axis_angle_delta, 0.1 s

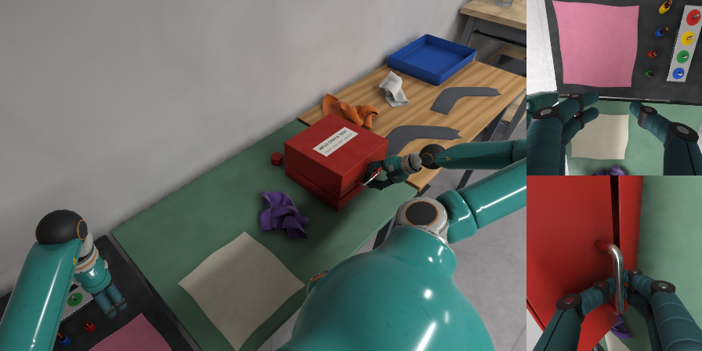R 339 -483 92, 66 15 -74, -74 1 -67, 0, tips 0 -1 143, 12 6 145, -12 5 146. L 450 336 238, -1 -1 -100, 100 0 -1, 39, tips 0 29 146, 12 -28 147, -12 -28 147. Base. Camera -44 335 948, 53 -48 -70, -69 -72 -2

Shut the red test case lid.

right position: -0.2 -0.1 -0.8; rotation: 0.47 0.77 0.42 0.4; thumb: 0.0 0.8 -0.4; index: 0.0 -0.5 -0.2; middle: 0.0 -0.8 -0.4
left position: -0.1 0.0 0.1; gripper: 4.0; thumb: 0.0 0.0 0.0; index: 0.0 0.0 0.0; middle: 0.0 0.0 0.0
base: 0.0 0.0 0.0
